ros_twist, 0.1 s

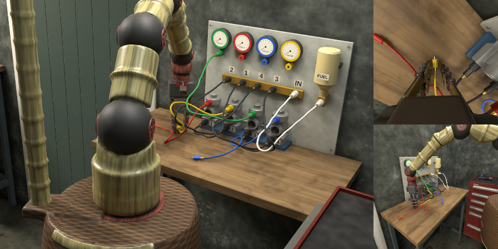R 724 4 24, -4 -1 -100, 32 -95 -1, 26. Base. Camera -915 -298 746, 91 15 -39, 18 -98 3

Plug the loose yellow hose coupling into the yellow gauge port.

twist: {linear: {x: 0.000, y: 0.000, z: 0.000}, angular: {x: 0.00, y: 0.00, z: 0.00}}
gripper: {position: 0.000}
cmd_vel: {linear: {x: 0.000, y: 0.000}, angular: {z: 0.00}}
